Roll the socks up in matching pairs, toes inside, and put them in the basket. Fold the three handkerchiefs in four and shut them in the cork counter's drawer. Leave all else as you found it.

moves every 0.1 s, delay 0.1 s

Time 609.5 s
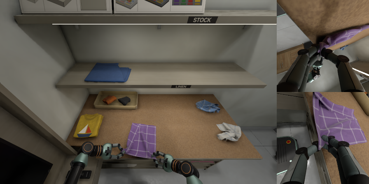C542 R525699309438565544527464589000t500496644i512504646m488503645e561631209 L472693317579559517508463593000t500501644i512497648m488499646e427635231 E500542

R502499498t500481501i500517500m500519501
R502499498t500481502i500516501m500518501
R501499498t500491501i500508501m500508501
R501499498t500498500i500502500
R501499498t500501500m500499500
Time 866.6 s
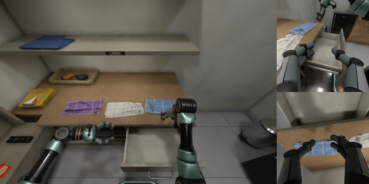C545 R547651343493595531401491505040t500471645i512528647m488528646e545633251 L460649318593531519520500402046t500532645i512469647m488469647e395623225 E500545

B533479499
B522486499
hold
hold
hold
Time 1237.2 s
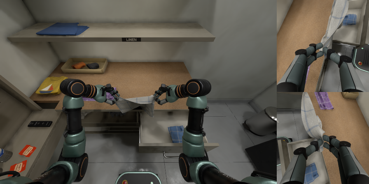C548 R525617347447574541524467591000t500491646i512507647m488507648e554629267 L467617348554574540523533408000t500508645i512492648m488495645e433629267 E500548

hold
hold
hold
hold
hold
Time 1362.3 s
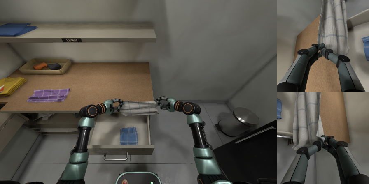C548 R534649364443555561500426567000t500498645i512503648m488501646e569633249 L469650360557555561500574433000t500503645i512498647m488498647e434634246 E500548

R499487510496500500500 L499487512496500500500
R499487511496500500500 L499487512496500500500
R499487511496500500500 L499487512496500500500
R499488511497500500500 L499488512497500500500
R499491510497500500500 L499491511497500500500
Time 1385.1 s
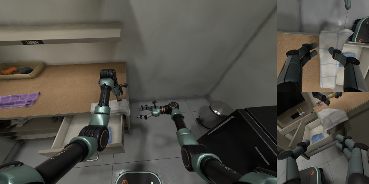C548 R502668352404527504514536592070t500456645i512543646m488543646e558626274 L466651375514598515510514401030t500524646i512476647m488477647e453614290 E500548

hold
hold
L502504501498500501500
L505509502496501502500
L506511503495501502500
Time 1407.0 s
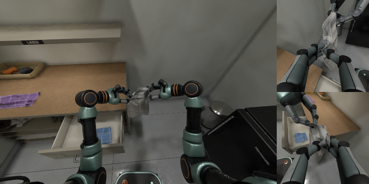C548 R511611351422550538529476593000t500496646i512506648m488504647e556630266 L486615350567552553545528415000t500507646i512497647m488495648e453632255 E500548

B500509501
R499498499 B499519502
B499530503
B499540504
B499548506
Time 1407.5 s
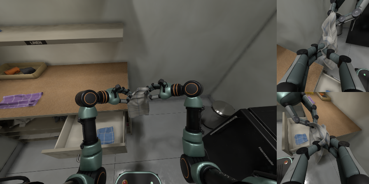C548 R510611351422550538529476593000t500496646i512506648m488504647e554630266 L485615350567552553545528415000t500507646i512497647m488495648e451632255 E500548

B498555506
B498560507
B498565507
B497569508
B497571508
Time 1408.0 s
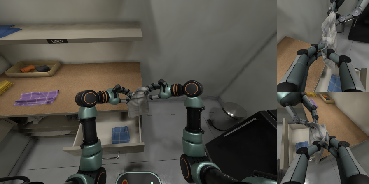C548 R511611351422550538529476593000t500496646i512506648m488504647e551630266 L486615350567552553545528415000t500507646i512497647m488495648e448632255 E500548

B497570508
B498570508
B498566507
B498561507
L501499499 B498555506
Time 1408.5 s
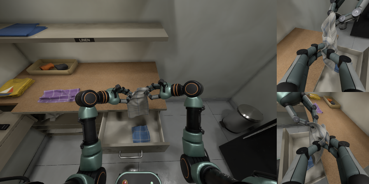C548 R511611351422550538529476593000t500496646i512506648m488504647e556630266 L486615350567552553545528415000t500507646i512497647m488495648e454632255 E500548

R502499498 B499548505
B499540504
B499531504
B499522503
B500511501
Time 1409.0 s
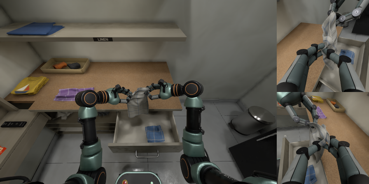C548 R512611351422550538529476593000t500496646i512506648m488504647e556630266 L486615350568552553545528415000t500507646i512497647m488495648e453632255 E500548

hold
hold
hold
hold
hold
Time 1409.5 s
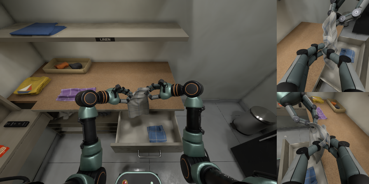C548 R511611351422550538529476593000t500496646i512506648m488504647e555630266 L486615350567552553545528415000t500507646i512497647m488495648e452632255 E500548

hold
hold
hold
hold
L500499499
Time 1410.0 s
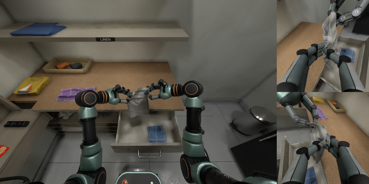C548 R511611351422550538529476593000t500496646i512506648m488504647e556630266 L486615350567552553545528415000t500507646i512497647m488495648e453632255 E500548

hold
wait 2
R500502504500502499500 L499501505500501500500
R500505509501503498500 L499503510500502500500
R499506512501503498500 L498504513500503501500
R499506512501504498500 L497504513500503501500
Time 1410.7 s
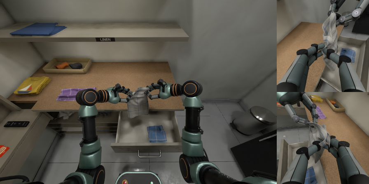C548 R511613354424551540531475592000t500496646i512506648m488504647e554629266 L486616353568552551543528414000t500507646i512497647m488495648e450631259 E500548

R499506511501504498500 L497504513500503500500
R500505510501504498500 L498503513500502500500
R500505511501504498500 L498503512500502501500
R500506511501504498500 L498504512500502501500
R500508512 L499507512500502501500
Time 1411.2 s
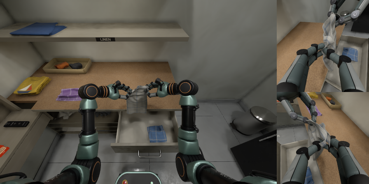C548 R511616360428553545536473589000t500496646i512506648m488504647e551629267 L485619359570553548539528412000t500507646i512497647m488495648e446630264 E500548

R500509513501501499500 L499508512
R500510513 L500510513
R500509513500500499500 L500509513501500501500
R500510513500500498500 L500510512
R500510513 L500510512500499502500
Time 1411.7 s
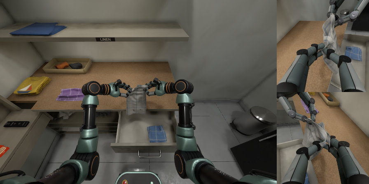C548 R511621367430554547537471588000t500496646i512506648m488504647e550628270 L484623367570554547537529412000t500507646i512497647m488495648e444629269 E500548

R500510513 L500509512
R501509513500500499500 L500509512500500501500
R501510513 L500510512500500501500
R500509513500501498500 L500510512500500502500
R500510513 L500510512
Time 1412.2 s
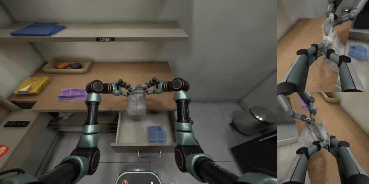C548 R511628375431556547536471589000t500496646i512506648m488504647e551625275 L484630374569556547536529412000t500507646i512497647m488495648e444626273 E500548

R500510512 L500509512
R500509511501500499500 L500509511501500501500
R500509511 L500509510
R500509511500500499500 L500509510500500501500
R500509510500500499500 L499508510500499501500
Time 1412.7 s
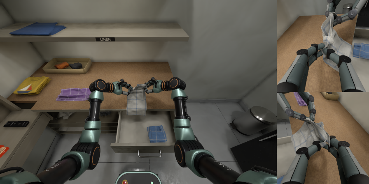C548 R511633382433557547536470588000t500496646i512506648m488504647e551623279 L485635381568557547536530412000t500507646i512497647m488495648e444624277 E500548

R500509510 L499509510
R501509510500500499500 L500508510500500501500
R501509511 L500508510
R500510510500500499500 L500508509500500501500
R500509510 L500508510
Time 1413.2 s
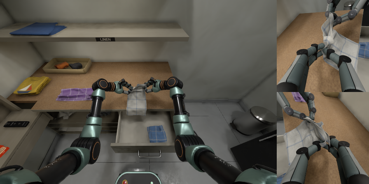C548 R511639388433558547535469589000t500496646i512506648m488504647e551620283 L484640386567558547535530412000t500507646i512497647m488495648e444622281 E500548

R500509510 L500509510501500501500
R500508511501501499500 L500509509501500502500
R500509510 L500508509
R500508510500500499500 L500508510
R501509510500500499500 L500508510
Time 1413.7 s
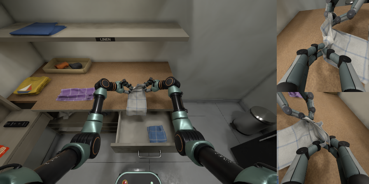C548 R511644394434559547535468588000t500496646i512506648m488504647e552617287 L485645392566559547535532412000t500507646i512497647m488495648e444619286 E500548

R500509511500500499500 L500508510500500501500
R500509510500500499500 L500508510
R500508510 L500508510500500501500
R501508509500500499500 L499508509
R500504506 L499505505
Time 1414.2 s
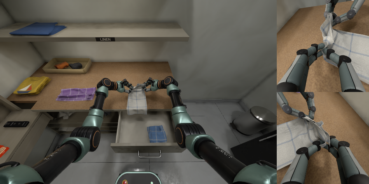C548 R511650400435560547534468588000t500496646i512506648m488504647e552612293 L485651398565560547534532412000t500507646i512497647m488495648e443614291 E500548

R500501501
hold
hold
hold
hold
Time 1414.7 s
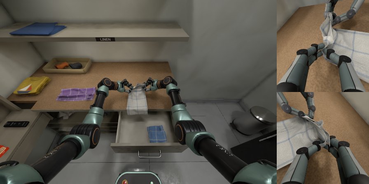C548 R511651401435560547534468588000t500496646i512506648m488504647e552611294 L484651399565560547534532412000t500507646i512497647m488495648e443614292 E500548

L501499499
L501499499
hold
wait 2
R500497496503497498500 L500496496503503502500
R500494493506493497500 L500494493505507504500
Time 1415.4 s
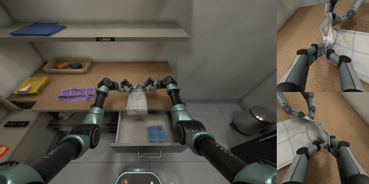C548 R511651401435560547534468588000t500496646i512506648m488504647e552612293 L485652399565560547534532412000t500507646i512497647m488495648e444614291 E500548

R501493490507491496500 L500493492507509504500
R501493490507491496500 L500492492507509504500m500513494
R500494491507492496500 L500493492507509504500
R500493491507491496500 L499492492507509504500
R500493491507491496500 L499493492506508504500
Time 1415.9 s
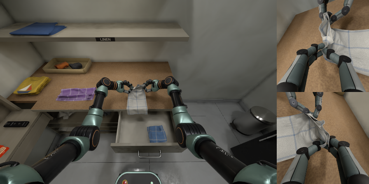C548 R511648397433560544519456588000t500496646i512506648m488504647e553614291 L485649396567559544519544412000t500507646i512497647m488495648e443615290 E500548

R500493491507491496500 L500493491506508504500
R500494491506491496500 L500493491507509504500
R501494491506492496500 L500493492507509504500
R501494490505495498500 L499494491505506502500
R500495487504497500500 L500495488504502500500
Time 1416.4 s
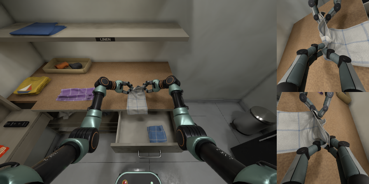C548 R511645393431560541501444583000t500497646i512506648m488503647e554616288 L485645391570559540501556417000t500507646i512497647m488495648e442617288 E500548

R500496486503499501500 L500496485503501499500
R500496486503499501500 L501496485503501499500
R500496486503499501500 L500496486503501499500
R501496486503499501500 L500497487503500499500
R501496486503499502500 L500496487503500499500
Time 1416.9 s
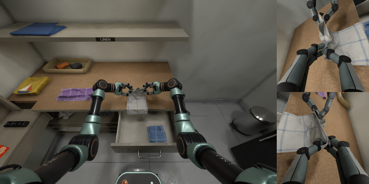C548 R511644387429557542499440580000t500497646i512506648m488501646e554620283 L485644385571556542500560420000t500507646i512497647m488495648e442622282 E500548

R500497487503499502500 L500497487503501499500
R500501488503499501500 L500501487503501499500
R500505489504499500500 L500505489503501499500
R501507489504500501500 L500507489503501499500
R501508489503500501500 L500507490504501500500
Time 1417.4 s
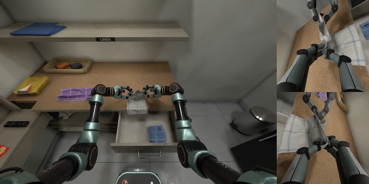C548 R511644381428553544499436577000t500497646i512506648m488501646e554625276 L485644379573553544500564423000t500507646i512497647m488495648e441626275 E500548

R501507490503499501500 L500507490504501500500
R500507490504499501500 L500508489503500499500
R500507490504499501500 L500507489503500499500
R500507489504499501500 L500507489504501499500
R501507489503499501500 L500507490504501499500
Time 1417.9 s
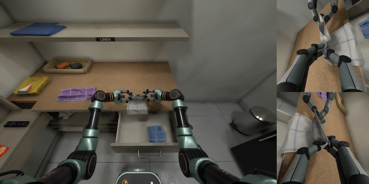C548 R511648375426549547500431572000t500497646i512506648m488501646e555629268 L485649374574549547500569428000t500507646i512497647m488495648e441629267 E500548

R501507489503500501500 L500508490504501499500
R501507490503500500500 L500508490503501500500
R500507490504499500500 L500506490503500500500
R500507491504499501500 L500507490503500499500
R500507490503499501500 L501507490504501499500
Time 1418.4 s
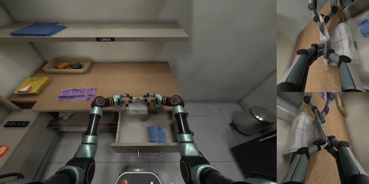C548 R511652371426546549500427568000t500497646i512506648m488501646e555631263 L485653370575545549500573432000t500507646i512497647m488495648e441631262 E500548

R501506491503499501500 L500507491504501499500
R501506491504499501500 L500506491503501500500
R501507490504499501500 L500507490503501500500
R500506490504499501500 L500506490504501499500
R500507490503499500500 L500507490504500499500
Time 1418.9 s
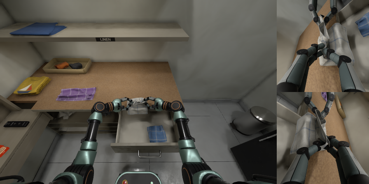C548 R512656367424541550500423563000t500497646i512506648m488501646e556632257 L485656365576542550500577436000t500507646i512497647m488495648e440633256 E500548

R500506491503499500500 L500506491503500500500
R501505492503500500500 L500505492503501500500
R501503493503500500500 L500503494
R500502494502500500500 L500502494502500500500
R500502494502500500500 L501502494502500500500
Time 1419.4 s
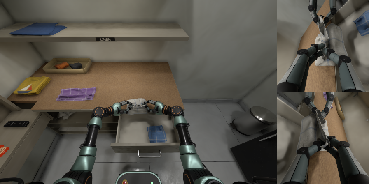C548 R512660362424538552499419559000t500497646i512506648m488501646e556633252 L485660361577538552500581441000t500507646i512497647m488495648e440634251 E500548

R500502494502500501500 L501502494502500500500
R501502494502500501500 L500502494502500500500
R501503494502500500500 L500502494502500500500
R500502494502500500500 L500502494502500500500
R500501494503500500500 L500502494502500500500
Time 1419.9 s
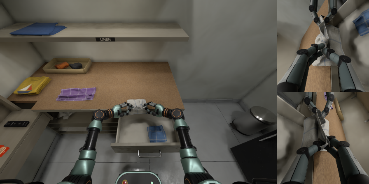C548 R512661360424536553500417556000t500497646i512505648m488501646e556634249 L485661359577536553500583444000t500507646i512497647m488495648e440634248 E500548

R500502494 L500502493502500500500
R501503493502500500500 L500502494503500500500
R500502494502499500500 L500502494
L500502496
L500500498
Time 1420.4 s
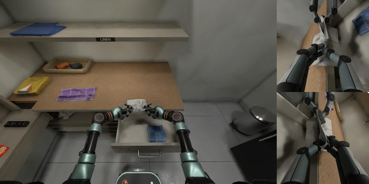C548 R512663357423534554500415553000t500497646i512505648m488501646e556634246 L485663356577534554500585447000t500507646i512497646m488495648e440634245 E500548

R501499499
hold
hold
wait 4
R501500499t500521487i500481490m500486492 Lt500489495i500507497m500509495
R501500498t500502495i500498496m500503498 L499499499t500503498i500493499m500496498
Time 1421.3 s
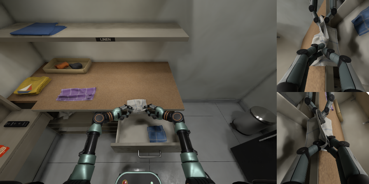C548 R512663357423534554500415553000t500497646i512505648m488501646e557634246 L485663356577534554500585447000t500507646i512497646m488495648e440634245 E500548

Rt500484499i500517499m500516500 L499500498t500518500i500478501m500482499
R501499498t500477500i500520499m500523501 L499500498t500522500i500480500m500478499
Rt500471501i500524500m500526501 L499500498t500520500i500479500m500479500
R500500498t500483501i500514500m500518501 Li500488500m500488500
R500500498 L499499498t500504500
